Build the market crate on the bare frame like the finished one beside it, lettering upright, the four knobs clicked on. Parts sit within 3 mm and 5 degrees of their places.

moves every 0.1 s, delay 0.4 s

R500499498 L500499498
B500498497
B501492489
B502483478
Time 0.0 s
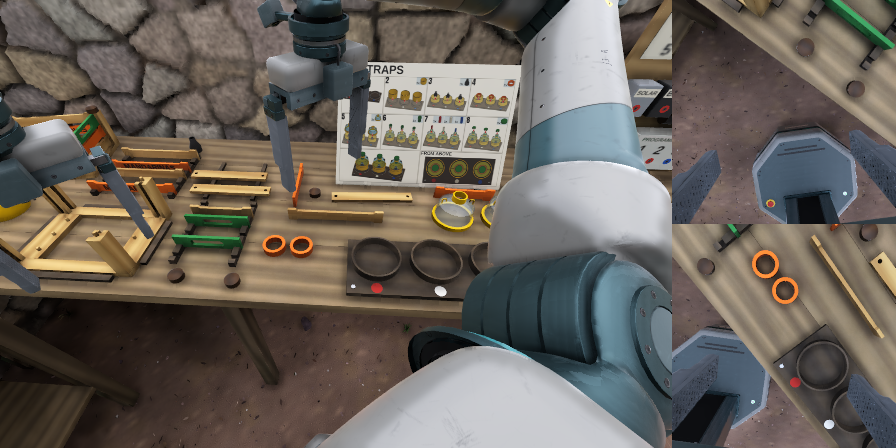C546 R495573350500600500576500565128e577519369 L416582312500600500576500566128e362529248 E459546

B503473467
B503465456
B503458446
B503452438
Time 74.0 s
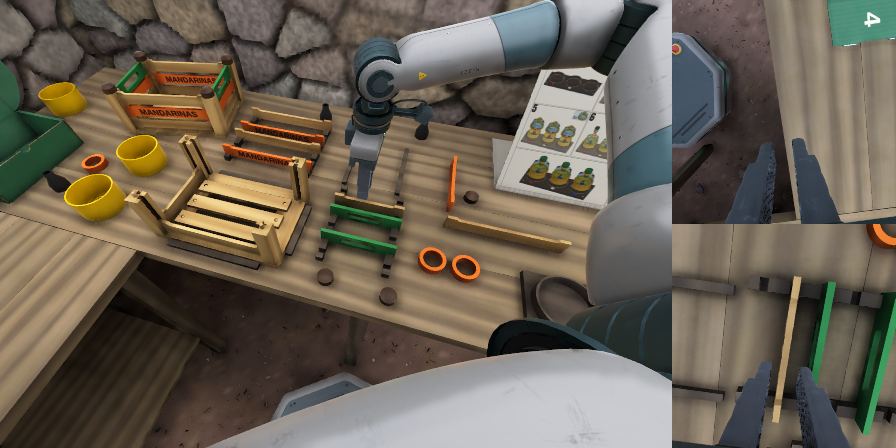C554 R516624361500600500472500404026e599539353 L371589276500600500404500528018e336543202 E482554

R501518500
R501509499
hold
hold
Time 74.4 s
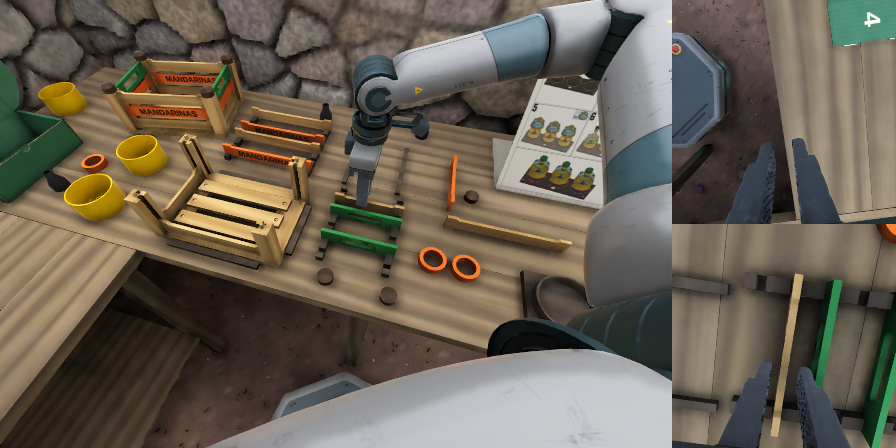C554 R516632361500600500472500404026e598543354 L371589276500600500404500528018e336543202 E482554

R501499499500500501474
hold
hold
R501499500500500500500
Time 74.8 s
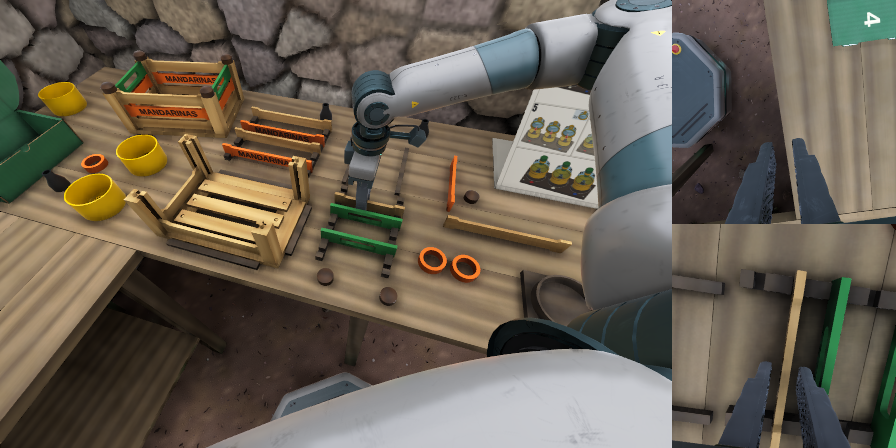C554 R516636361500600500472500404026e597544354 L371589276500600500404500528018e336543202 E482554

hold
hold
hold
R501492499
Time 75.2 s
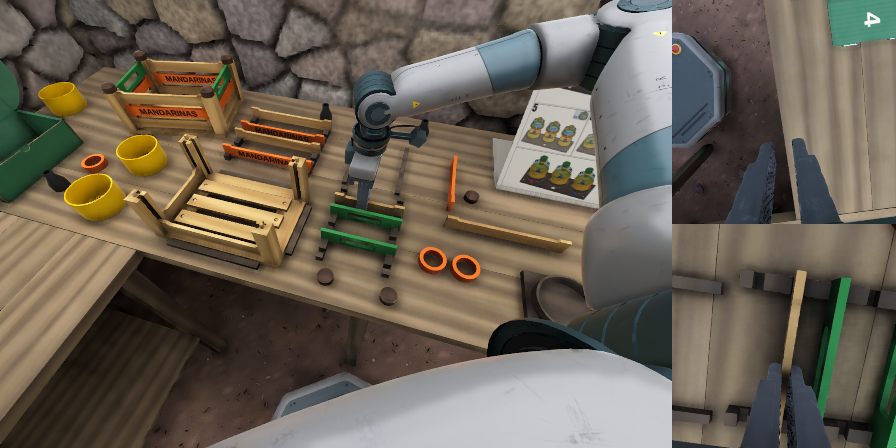C554 R516635361500600500472500404007e598544354 L371589276500600500404500528018e336543202 E482554

R500483499500499500500
R497469498499495500500
R493460496499488500500
R483455492498478500500e485474503
R473457487496470500500
R466462485496465499500
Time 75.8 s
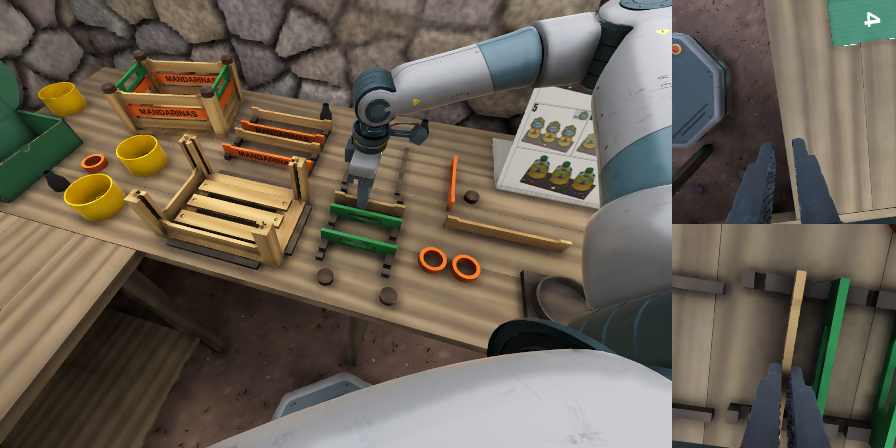C554 R516632361500600500473500404007e598542354 L371589276500600500404500528018e336543202 E482554

R464467485496463499500
R464472485496463499500
R465474485496463498500
R466475486496463498500
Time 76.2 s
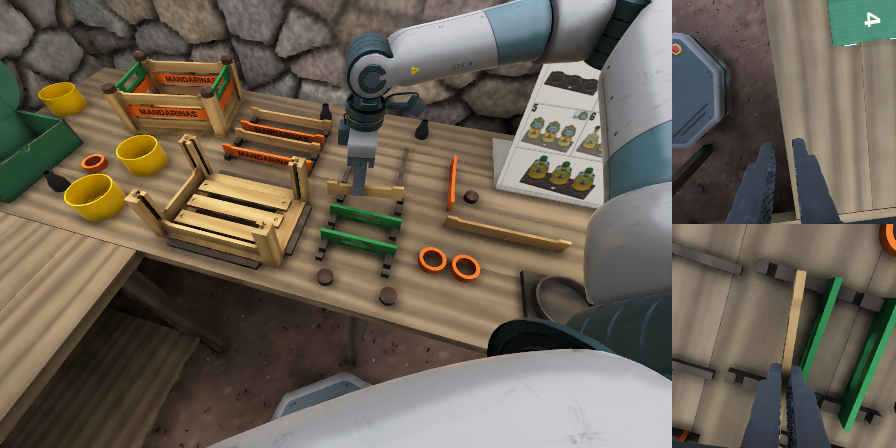C554 R509618358500600497498497400007e591534356 L371589276500600500404500528018e336543202 E482554

R467476486496462498500e453487506
R466476486497462497500
R465476485497462497500
R463477485498463497500
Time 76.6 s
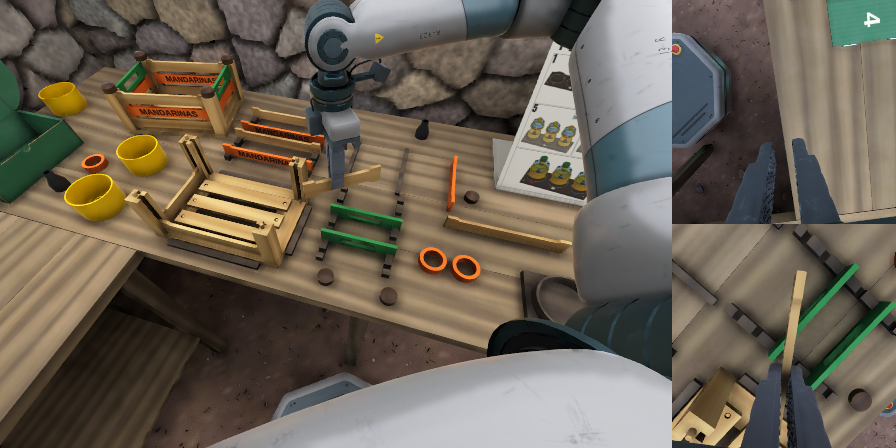C554 R497609354504600494541492409007e577530359 L371589276500600500404500528018e336543202 E482554

R462479485498465497500
R465489487499469497500
R470501488499475498500
R481510492500483499500
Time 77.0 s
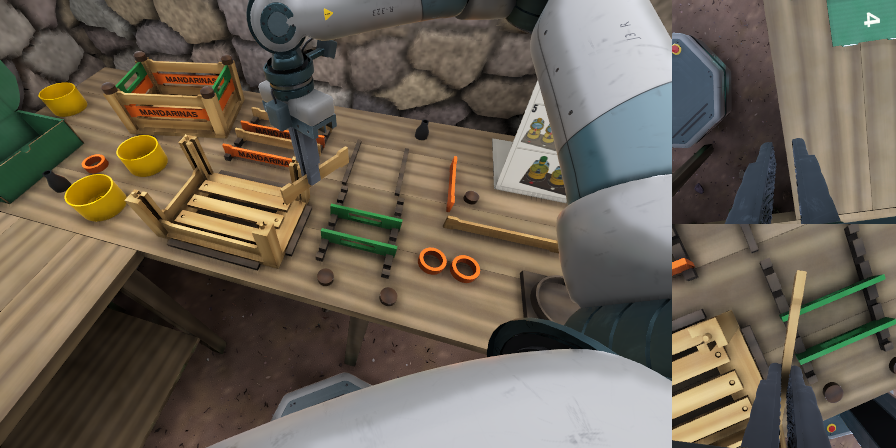C554 R485601349511599493576487436007e560526360 L371589276500600500404500528018e336543202 E482554

R491513496500490499500
R499509499500495500500
R501505499
hold
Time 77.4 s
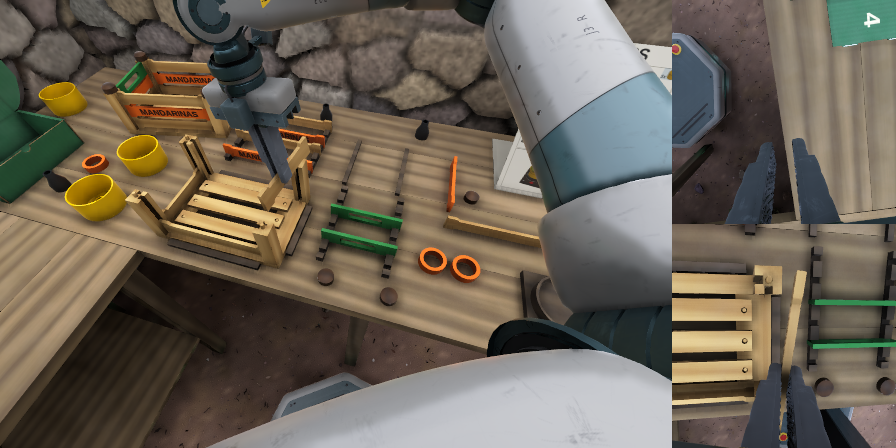C554 R474598345517599496593483466007e546526360 L371589276500600500404500528018e337543202 E482554

hold
hold
R501505499
R502510499501500500500
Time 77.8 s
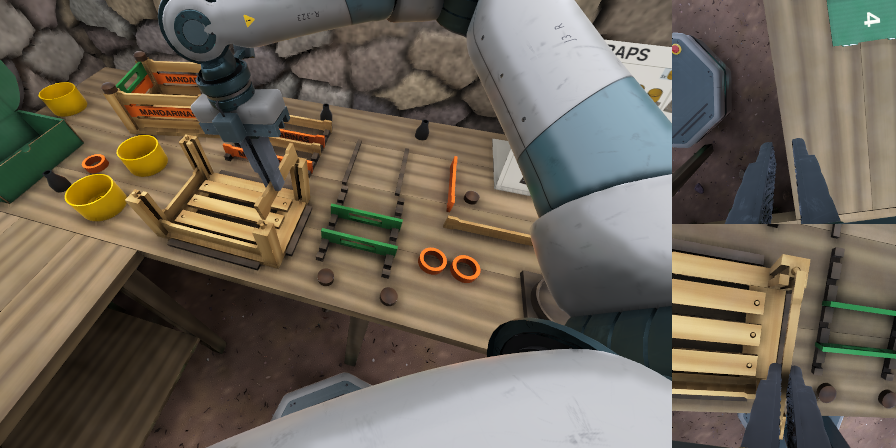C554 R472601344517598497595483472007e544527360 L371589276500600500404500528018e337543202 E482554

R502511499
R501507499500500500500
R500504498499500500500
R500502498498500501500
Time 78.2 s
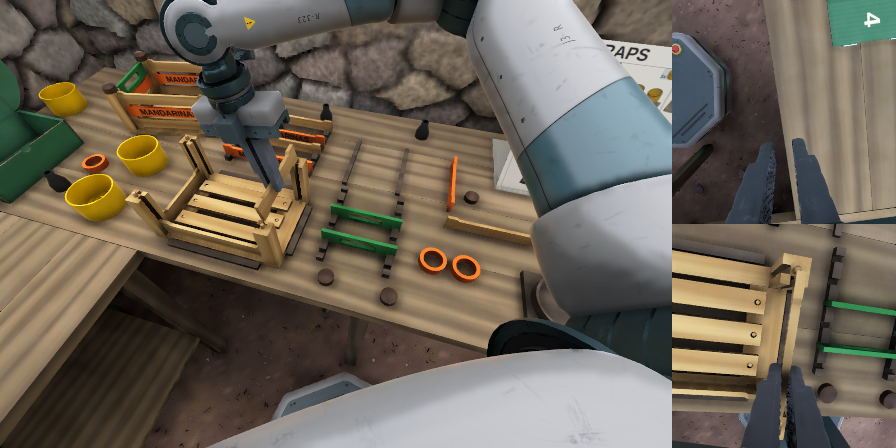C554 R472603344517598497595483472007e544528360 L371589276500600500404500528018e337543202 E482554

R500501499499500503500
R501501500500500505500
R501501500502500508500e516502502
R502503500503500510500
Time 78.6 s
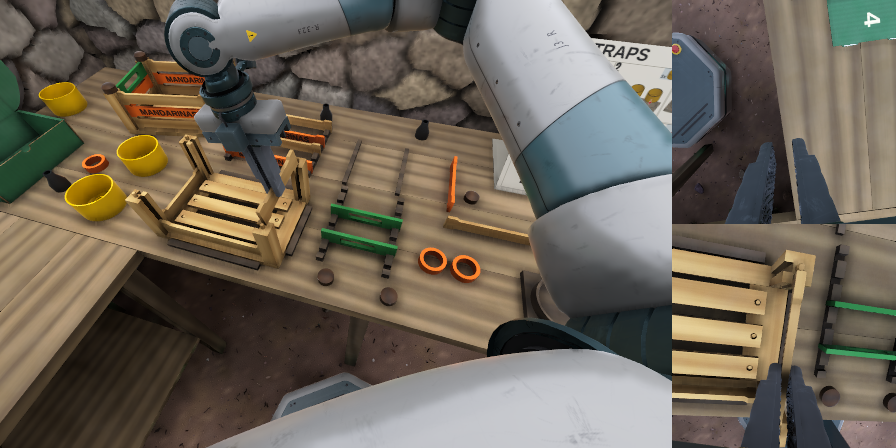C554 R472605344517598497595483472007e544530360 L371589276500600500404500528018e337543202 E482554

R503505500503500511500
R503507499502500510500
R503506499501500507500
hold
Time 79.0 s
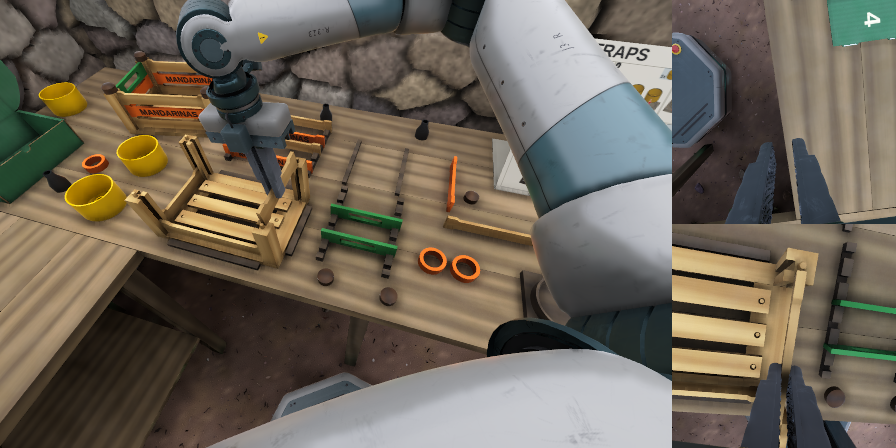C554 R472606344510600498596490472007e549531361 L371589276500600500404500528018e337543202 E482554

hold
hold
R501507499
R501516499
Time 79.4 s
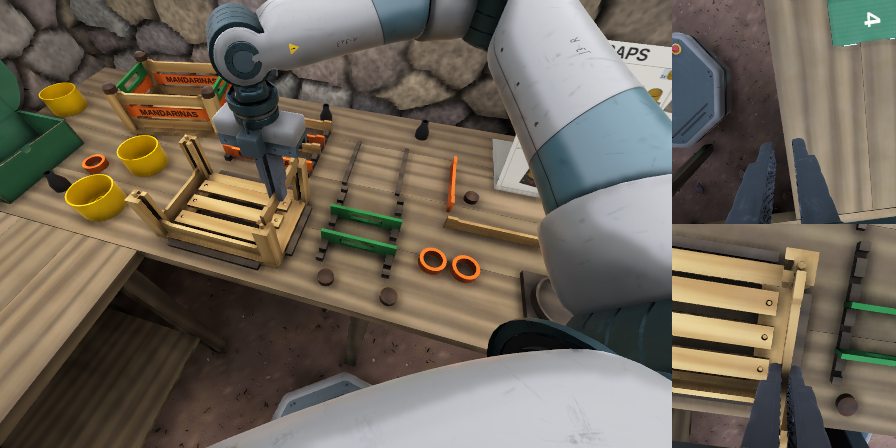C554 R472608344500600500596500472007e555533361 L371589276500600500404500528018e336543202 E482554

R501528500
R501535500e498521503
R501540500e498525503
R501541499500500501500e497524502
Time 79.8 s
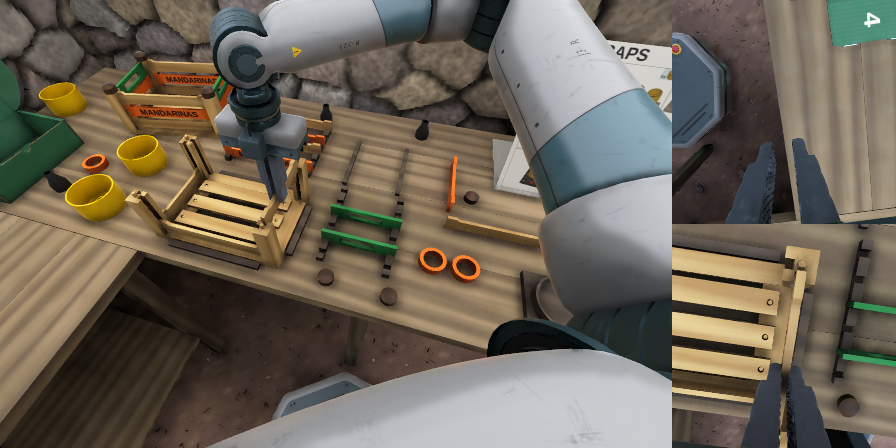C554 R472611344500600500596500472007e555535362 L371589276500600500404500528018e337543202 E482554

R501538499
R501533499499500501500
R501524499
R501516499500500500511
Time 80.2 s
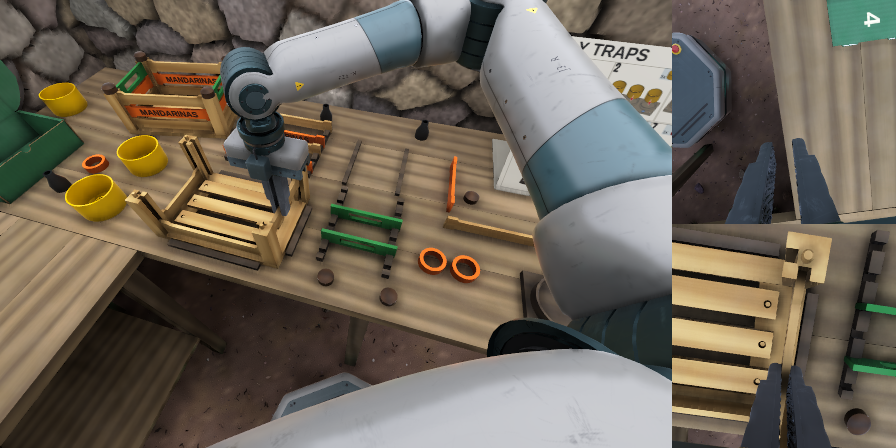C554 R472623344500600500596500472007e554542363 L371589276500600500404500528018e337543202 E482554

R501508499500500500500
hold
hold
hold
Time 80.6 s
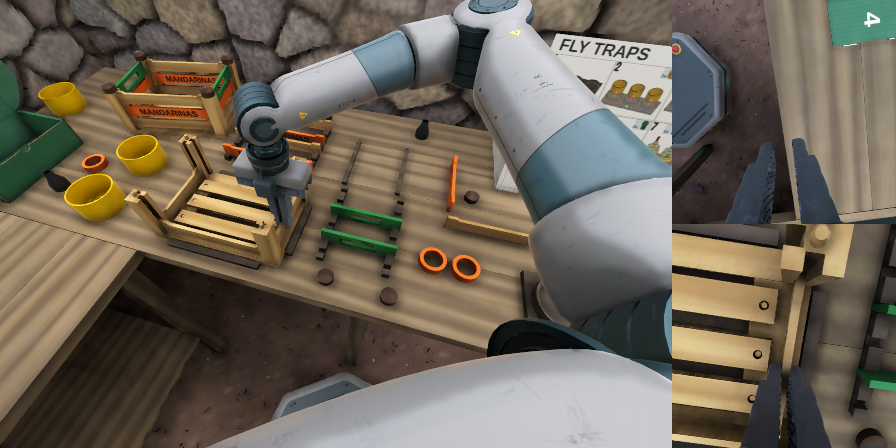C554 R472633344500600499596500472018e554548363 L371589276500600500404500528018e337543202 E482554

R501489500
R503477500
R512460503
R526451507
R546456513
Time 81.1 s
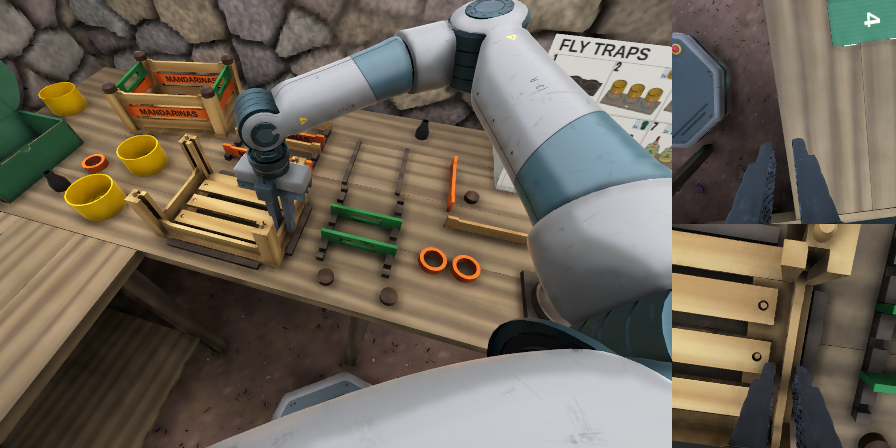C554 R472634344500600499596500472018e554548363 L371589276500600500404500528018e337543202 E482554

R562468518500500500508e564480492
R573482522
R577491524
R578497524
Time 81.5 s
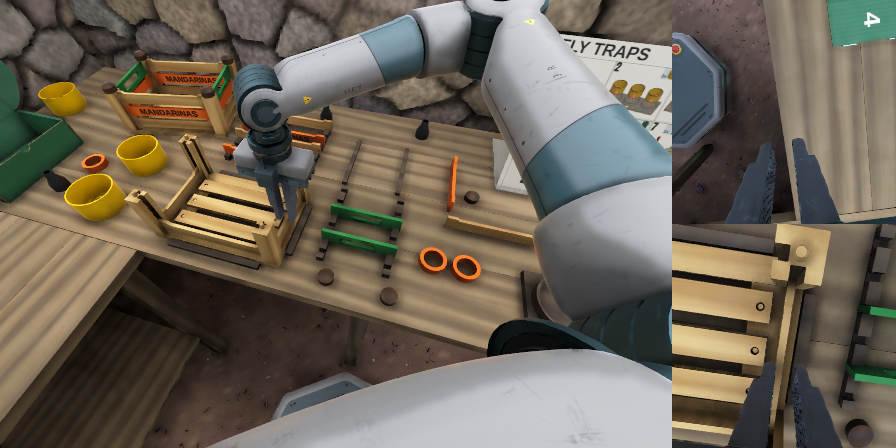C554 R477621346500600499596500472018e563540362 L371589276500600500404500528018e337543202 E482554

R578499523e575503474
R578500523501500499500
R577499523
R577499524
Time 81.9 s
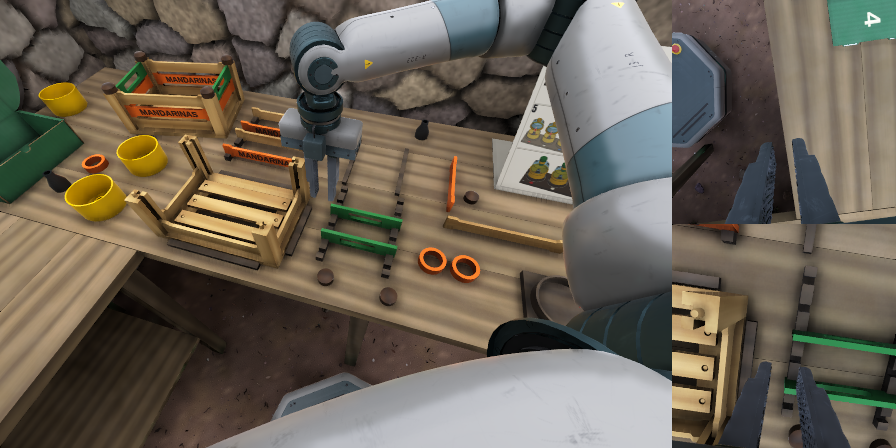C554 R500615353499600499596501472026e589538357 L371589276500600500404500528018e336543202 E482554

R578500524
R578500524e554506460
R578500523
R576502523
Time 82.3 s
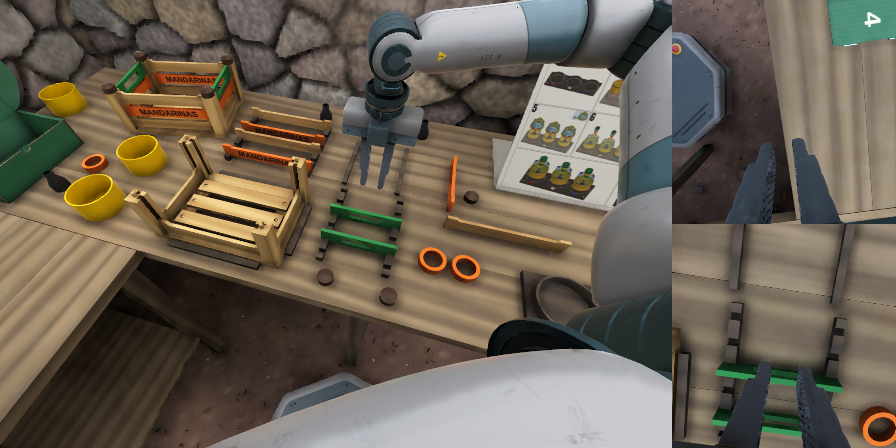C554 R523615360499600500596501472026e607539349 L371589276500600500404500528018e336543201 E482554

R573506521
R561515518
R546522513
R527524508
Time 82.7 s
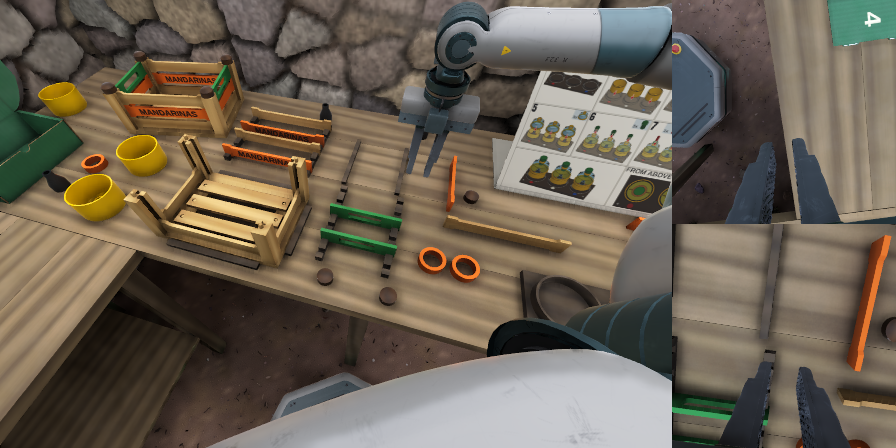C554 R552615370499600500596501473026e631543332 L371589276500600500404500528018e336543202 E482554

R512519503
R503512501
hold
R500501499
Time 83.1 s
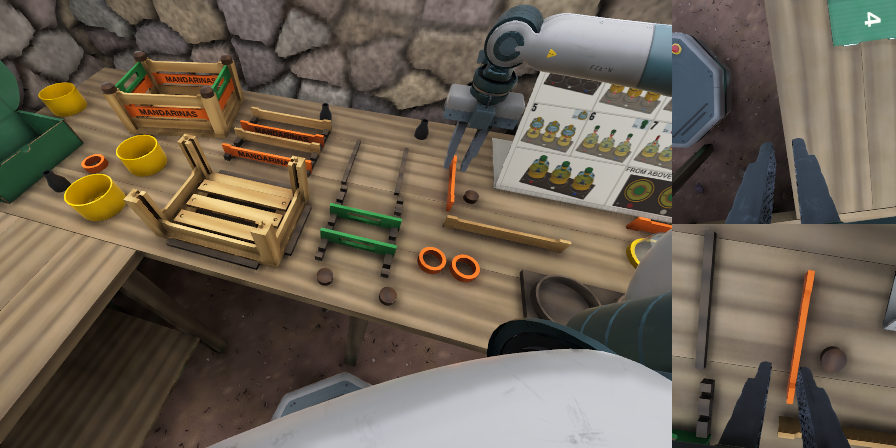C554 R571620376499600499596501472026e639547323 L371589276500600500404500528018e336543202 E482554

hold
hold
hold
hold
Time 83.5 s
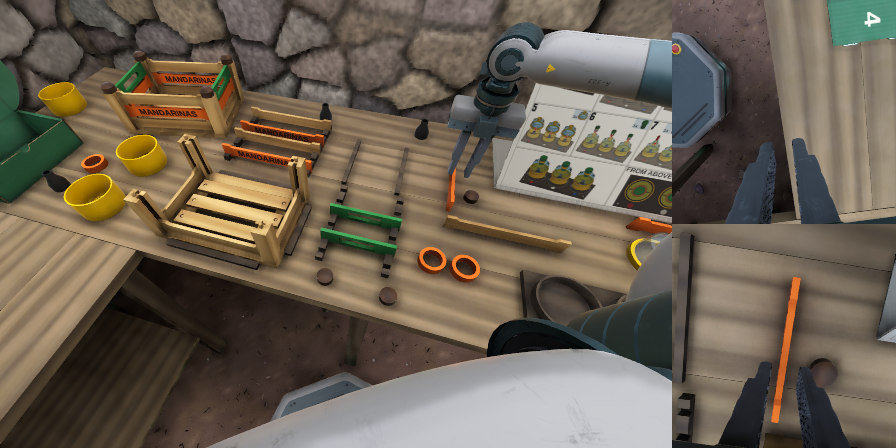C554 R573624377500600500596500472026e639548323 L371589276500600500404500528018e336543202 E482554

R499499499
hold
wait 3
R500509499
R500520499e498503503
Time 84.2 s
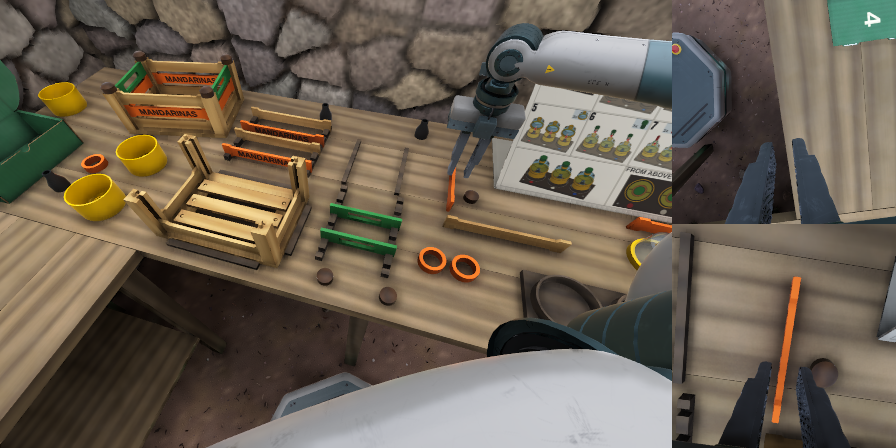C554 R573624376500600500596500472026e639548323 L371589276500600500404500528018e336543202 E482554

R501530499e497506504
R501533499e497507504
R501528499e497507504
R500519499
R500509499
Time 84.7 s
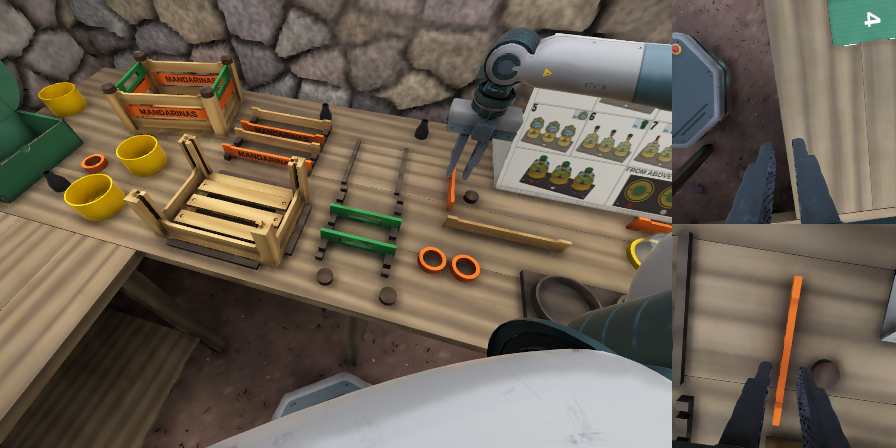C554 R573629376500600500596500472026e638549324 L371589276500600500404500528018e336543202 E482554

hold
hold
R501499499501500500474
hold
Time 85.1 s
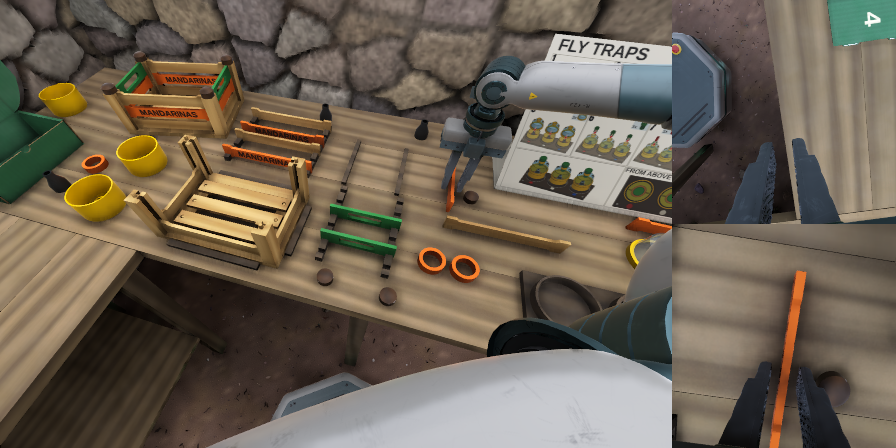C554 R573638376500600500596500472026e638551325 L371589276500600500404500528018e336543202 E482554

hold
R500500500500500500500
hold
hold
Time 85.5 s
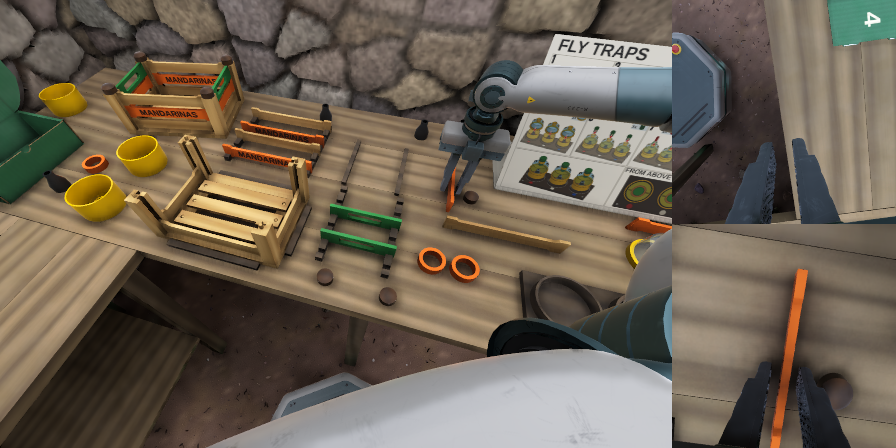C554 R573639376500600500596500472007e638551324 L371589276500600500404500528018e336543202 E482554

hold
R500491499
R500481499
R499464499
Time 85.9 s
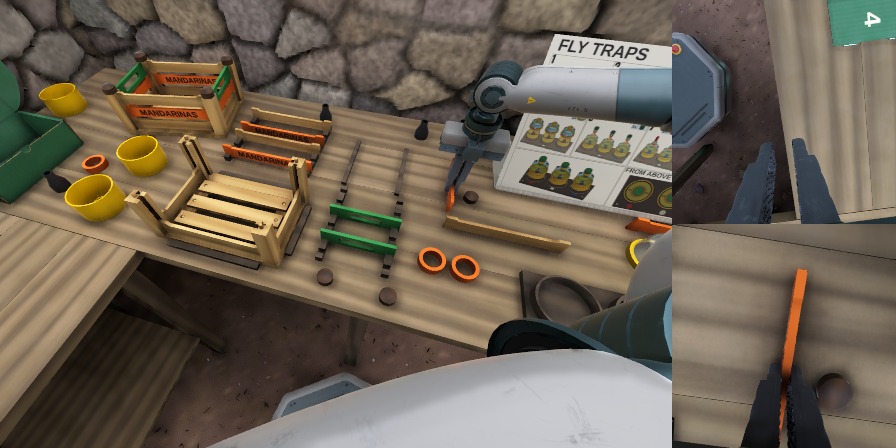C554 R573639376500600500596500472007e638551325 L371589276500600500404500528018e336543202 E482554

R495450498
R483439497500500501500
R469435496e487478514
R452442496500500502500e477476524
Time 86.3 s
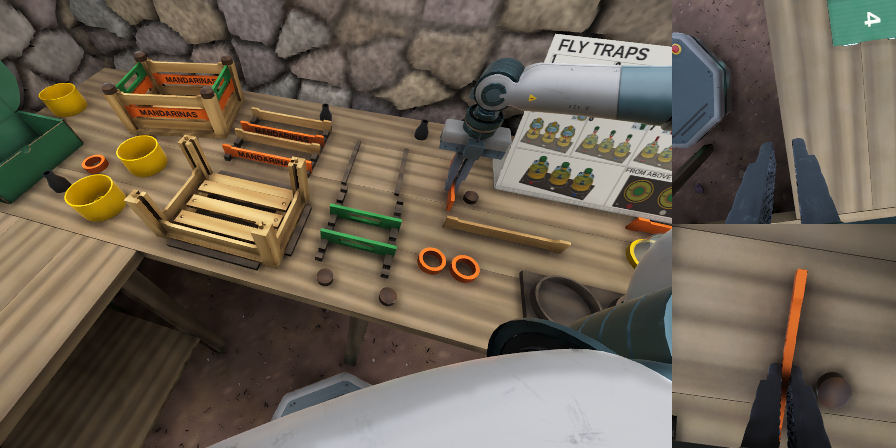C554 R573635376500600500596500472007e638550324 L371589276500600500404500528018e336543202 E482554

R438453494e467477533
R427468493501500502500e457479539
R422479493501500502500
R419487493501500503500
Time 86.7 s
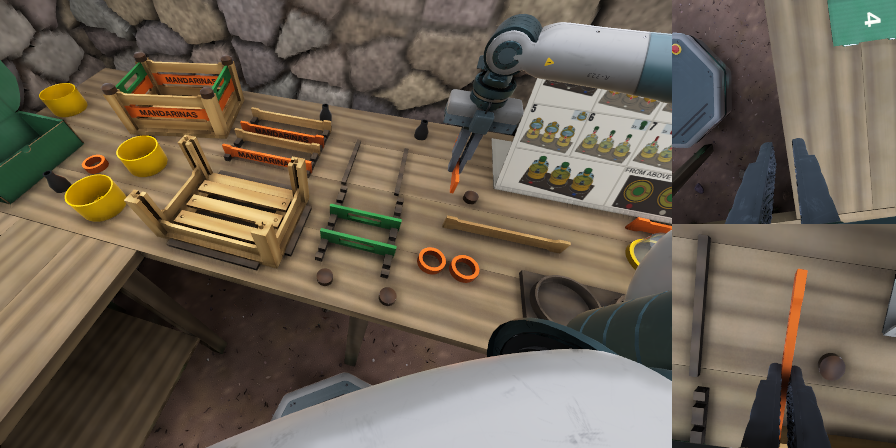C554 R568618376499600501596501472007e637546325 L371589276500600500404500528018e336543202 E482554

R418491492501500503500
R418493491501500503500e438488537
R418492492501500503500e434487534
R418492492501500503500e433488530
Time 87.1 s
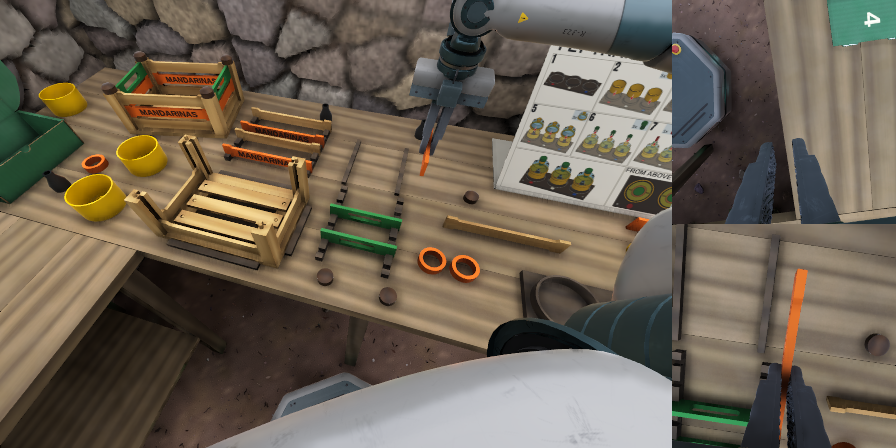C554 R542605374497600502596503472007e620537341 L371589276500600500404500528018e336543202 E482554

R418492492502500504500e431491526
R418493493e430492522
R419492493502500503500e428492518
R419492493501499503500
